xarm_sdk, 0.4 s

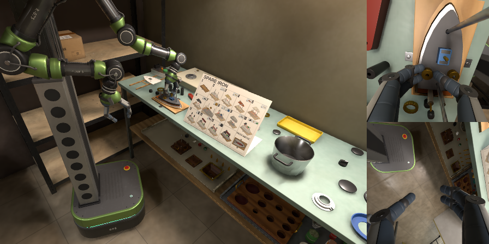R 162 -217 164, 31 1 -95, 95 4 31, 49, tips 0 -34 146, 12 32 147, -12 32 147. L 507 140 56, 1 0 -100, -89 -45 -1, 17, tips 0 18 144, 12 -15 146, -12 -17 146. Base. Camera 152 -1129 775, 27 76 -59, 95 -31 4
right.set_servo_cartesian([162.0, -217.2, 163.8, 162.1, 0.1, 92.3])
right.set_gripper_position(332)
right.move_thumb(0.0, -33.9, 145.8)
right.move_index(11.5, 32.4, 146.7)
right.move_middle(-11.5, 32.4, 146.7)
left.set_servo_cartesian([506.5, 139.8, 56.3, -179.5, -0.3, -63.4])
left.set_gripper_position(117)
left.move_thumb(0.0, 18.5, 144.1)
left.move_index(11.5, -15.1, 146.1)
left.move_middle(-11.5, -16.8, 146.0)
base.move(0.0, 0.0, 0.0)

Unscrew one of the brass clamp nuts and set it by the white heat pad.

right.set_servo_cartesian([161.6, -217.5, 163.7, 162.1, 0.1, 92.3])
right.set_gripper_position(334)
right.move_thumb(0.0, -34.2, 145.9)
right.move_index(11.5, 32.8, 146.7)
right.move_middle(-11.5, 32.8, 146.7)
left.set_servo_cartesian([505.4, 140.1, 57.2, -180.0, 0.0, -91.1])
left.set_gripper_position(86)
left.move_thumb(0.0, 18.4, 145.1)
left.move_index(11.5, -13.0, 146.8)
left.move_middle(-11.5, -12.7, 146.0)
base.move(0.0, 0.1, 0.0)
